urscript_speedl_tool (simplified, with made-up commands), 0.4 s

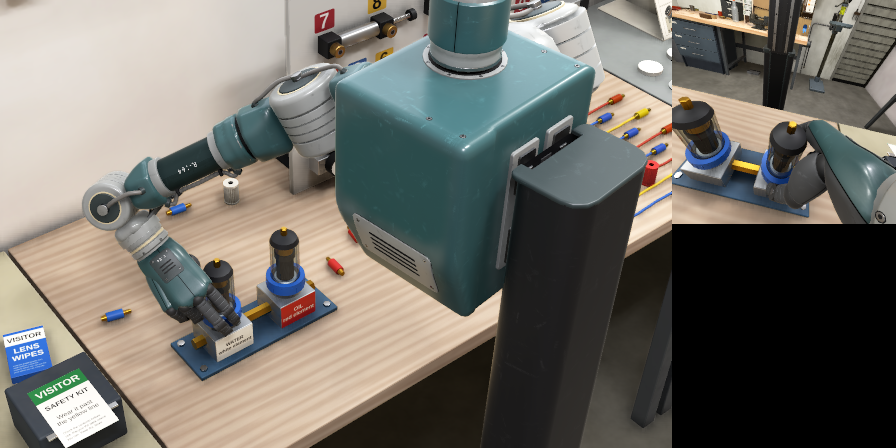R -164 1061 1109, 39 89 21, 50 -1 -87, 51, tips 16 13 124, 24 79 125, 6 79 125, -10 43 56, -22 42 51. Base. Camera 1136, 0 63 78, 100 -1 0

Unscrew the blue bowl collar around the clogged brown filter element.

speedl(in_tool([0.002, 0.003, 0.000, 0.92, 0.01, -1.84]), a=5)
rq_move(158)
set_thumb([-0.002, -0.012, 0.003])
set_index([0.001, 0.003, 0.001])
set_middle([0.000, 0.005, 0.002])
set_ring([0.000, 0.000, 0.000])
set_little([0.000, 0.000, 0.000])
set_base([0.000, 0.000, 0.000])
